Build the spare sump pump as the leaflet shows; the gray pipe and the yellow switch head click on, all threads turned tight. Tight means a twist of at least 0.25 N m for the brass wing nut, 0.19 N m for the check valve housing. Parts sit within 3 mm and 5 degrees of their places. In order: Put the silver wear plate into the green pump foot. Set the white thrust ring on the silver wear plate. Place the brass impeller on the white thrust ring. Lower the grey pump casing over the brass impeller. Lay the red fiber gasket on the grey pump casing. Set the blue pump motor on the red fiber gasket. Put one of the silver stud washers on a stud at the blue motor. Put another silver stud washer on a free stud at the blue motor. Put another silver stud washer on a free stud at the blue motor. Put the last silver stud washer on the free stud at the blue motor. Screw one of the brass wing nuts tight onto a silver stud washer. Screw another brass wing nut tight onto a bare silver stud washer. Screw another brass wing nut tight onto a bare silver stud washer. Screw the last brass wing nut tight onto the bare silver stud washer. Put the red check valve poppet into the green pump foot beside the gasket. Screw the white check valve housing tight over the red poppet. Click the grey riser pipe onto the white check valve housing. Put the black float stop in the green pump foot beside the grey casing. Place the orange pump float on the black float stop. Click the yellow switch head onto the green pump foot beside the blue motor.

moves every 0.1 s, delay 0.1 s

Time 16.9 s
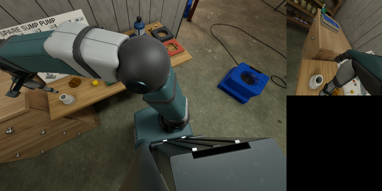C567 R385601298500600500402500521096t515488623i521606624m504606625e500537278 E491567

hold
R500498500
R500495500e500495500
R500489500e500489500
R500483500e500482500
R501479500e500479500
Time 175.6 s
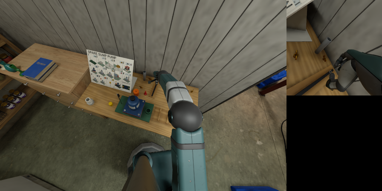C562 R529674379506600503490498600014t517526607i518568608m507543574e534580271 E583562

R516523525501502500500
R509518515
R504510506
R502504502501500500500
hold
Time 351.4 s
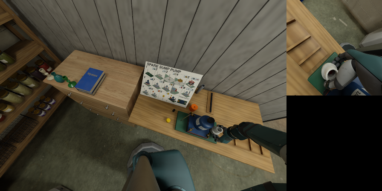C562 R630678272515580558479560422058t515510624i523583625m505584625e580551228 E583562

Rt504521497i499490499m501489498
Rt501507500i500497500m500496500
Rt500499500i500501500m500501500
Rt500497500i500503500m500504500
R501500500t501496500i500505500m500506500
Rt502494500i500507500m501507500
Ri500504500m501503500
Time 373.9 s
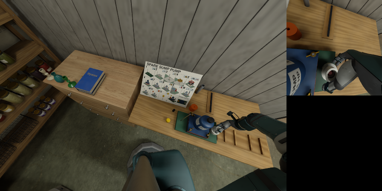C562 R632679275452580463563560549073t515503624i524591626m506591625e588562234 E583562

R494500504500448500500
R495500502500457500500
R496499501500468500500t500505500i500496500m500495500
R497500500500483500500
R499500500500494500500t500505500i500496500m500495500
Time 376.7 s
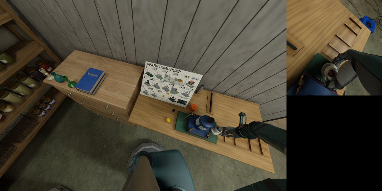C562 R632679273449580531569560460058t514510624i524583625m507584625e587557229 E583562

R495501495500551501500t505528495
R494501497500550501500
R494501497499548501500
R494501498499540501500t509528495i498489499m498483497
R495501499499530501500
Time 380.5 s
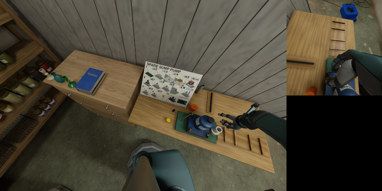C562 R629658290475577559555561443042t515519624i524575625m506575625e572546227 E583562

R500499523501482494500
R500499523501482493500
R499500524501482493500
R499500524501482493500
R499499524501482493500
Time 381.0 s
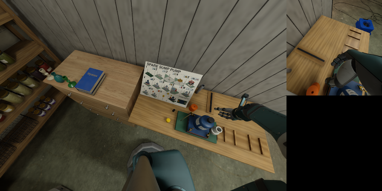C562 R629658302466580550577554466042t515518624i524575625m506575625e573549232 E583562

R498499524501482493500
R499499524501482492500
R499500524501482492500
R498500525500482492500
R498499525500482492500
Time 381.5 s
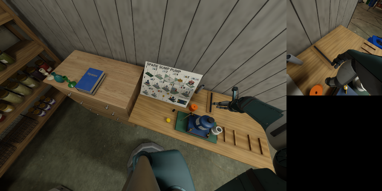C562 R628658314462584539590543494042t515518624i524575625m506575625e573553237 E583562

R498499525500483492500
R498499524500483491500
R498500524500483491500
R498500525500483490500
R498499525500483490500
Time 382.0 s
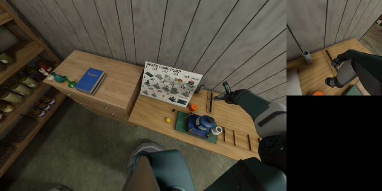C562 R628658326465590527593529524042t515518624i524575625m506575625e574557243 E583562

R498499524500483490500
R497499525500483490500
R496500525500483490500
R497499525500483489500
R497499524500483489500
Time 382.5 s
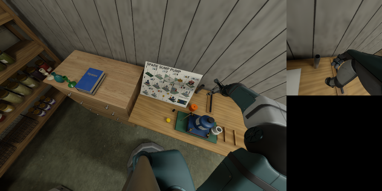C562 R627658339474595516585514552042t515518624i524575625m506575625e574563248 E583562

R497499524500484489500
R497500524500484489500
R497500525500484488500
R497500525499484488500
R497500523499485489500
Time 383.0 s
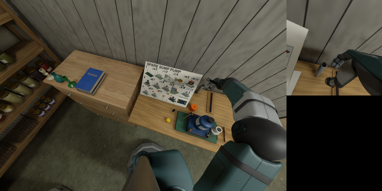C562 R626658351490599510567499574042t515518624i524575625m506575625e573569254 E583562

R497500521500487490500
R497502515500491492500
R498503510500494495500
R499504505
R500501502501499499500
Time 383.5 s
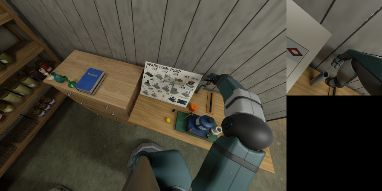C562 R626659360504600508550491586042t515518624i524575625m506575625e572575258 E583562

hold
hold
R499507499
R499515499
R499522499
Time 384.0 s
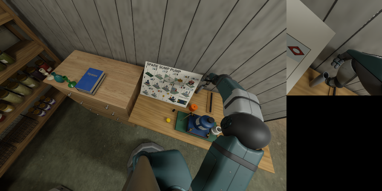C562 R625660361505599509549490587042t515518624i524575625m506575625e572575259 E583562

R500524499
R500523500
R500519500
R500510500
hold
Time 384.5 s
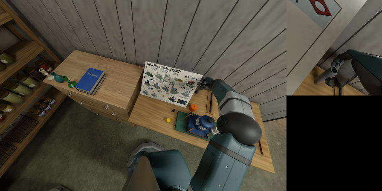C562 R625671360505599509549490587042t515518624i524575625m506575625e574581261 E583562

R500500499
Rt500505500i500495500m500495500
hold
Rt500505500i500495500m500495500
Rt500504500i500495500m500495500
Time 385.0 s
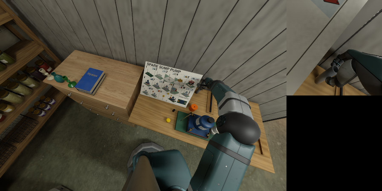C562 R625672360505599509549490587035t515522624i524572625m506572625e574581261 E583562

Rt500504500i500495500m500495500
Rt500504500i500495500m500495500
Rt500504500i500495500m500495500
Rt500499500i500494500m500495500
Rt500505499i500497499m500498499
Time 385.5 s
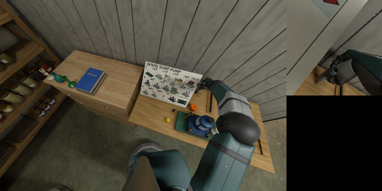C562 R625672360505599509549490587023t515526625i524565626m506565626e574581261 E583562

Rt501517495i499494497m500494497
Rt503528490i498490496m499491495
Rt503529490i498487496m499489495
Ri498486496m500488495
Ri498485495m500488495
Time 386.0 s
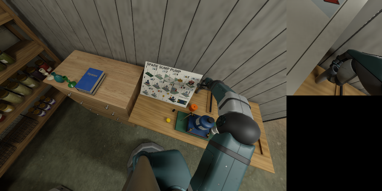C562 R625672360505599509549490587019t515529624i524564625m506563625e574581261 E583562

Ri497485495
hold
hold
R500491499
R501481496
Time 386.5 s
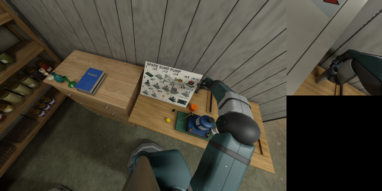C562 R625672360505599509549490587019t515529624i524564625m506563625e574581261 E583562

R501468487500501500500
R501460477500502500500
R502454469500503500500
R502455464500503500500
R503462457499504500500
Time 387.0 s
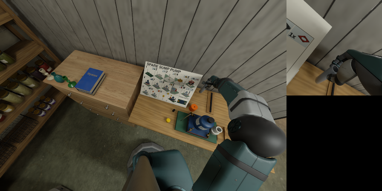C562 R626656352505599509551489585019t515529624i524564625m506563625e571567253 E583562

R503472449499505501500
R504484444499506501500
R503494441499506500500
R504499440499507500500
R504500439500507500500
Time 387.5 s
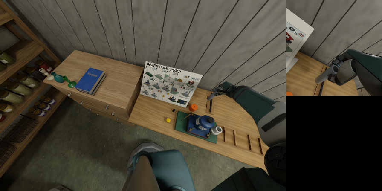C562 R627644327506599509558489581019t515529624i524564625m506563625e566548236 E583562

R504500439500508500500
R504500439499508500500
R505500439499509501500
R505501439499509501500
R505501443499509500500
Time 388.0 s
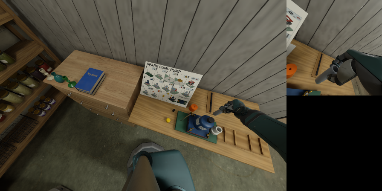C562 R628644296507599508569489572019t515529624i524564625m506563625e561538220 E583562

R504500449499508500500
R504501462499507500500
R503503475
R503503488499502500500
hold
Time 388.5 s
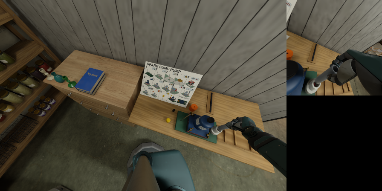C562 R630644275508599507577489562019t515529624i524564625m506563625e556534210 E583562

hold
hold
R500501499500501501500
R500502499500502502500
R501502499500502502500
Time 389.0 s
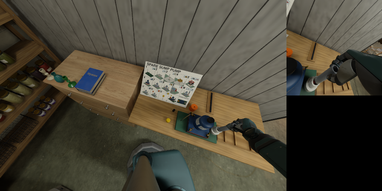C562 R630645273507600506578491561019t515529624i524564625m506563625e557534210 E583562

R501503500500502502500
R500503500
R500504500
R500504500
R500504500
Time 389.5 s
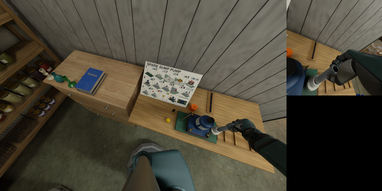C562 R630647273505600506580492560019t515529624i524564625m506563625e558534211 E583562

R500504500
R500504500
R500504499
R500504499
R500504500
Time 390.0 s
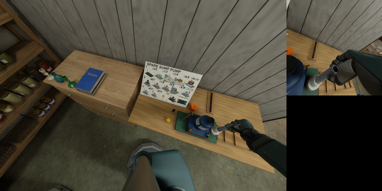C562 R630649273505600506580492560019t515529624i524564625m506563625e559535212 E583562

R500504500
hold
hold
hold
R500504500t504537482i497479491m500483492
R500507500t504540480i496477490m499482491
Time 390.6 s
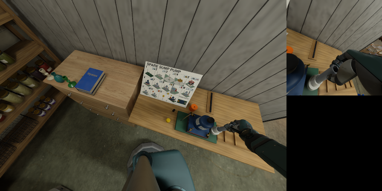C562 R630650273505600506580492560019t515529624i524564625m506563625e560535212 E583562

R500509500t505541479i496476490m499480491
R500509500
R499510499
R499513499
R499517500i493477490
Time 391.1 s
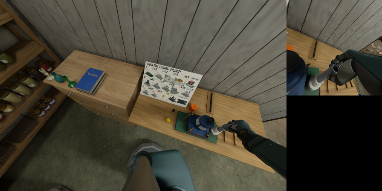C562 R631653274506600507580491560017t514531624i527563625m507563625e562537214 E583562

R499519500i493479492m498479490
hold
hold
hold
R499511500499500502500
R499506500
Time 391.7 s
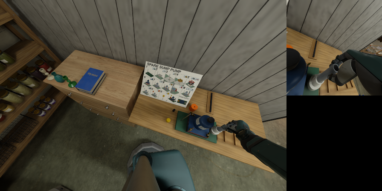C562 R631654274506600508580490560018t513531623i526564625m508563625e564537215 E583562

R499501501
R499497501
R500497500
hold
hold
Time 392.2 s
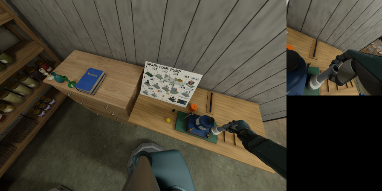C562 R630653273505600506580492560018t513531623i525564626m509564625e561536214 E583562

Rt503522492i497488496m498488495
Rt500500499i500499500m500499500
Rt500498500i500502500m500502500
Rt500497500i500504500m501504500
Rt501491500i500510499m500510499
Rt502488500i499512499m499513499
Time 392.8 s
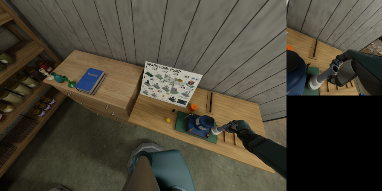C562 R630653273505600507580492560025t513527623i526567626m509567626e562536214 E583562

Rt502492501i498507500m498507500
Rt501497501
R500496500i499499500m499499500
R500488500t500501500
R500479500t500506500i500495500m499495500
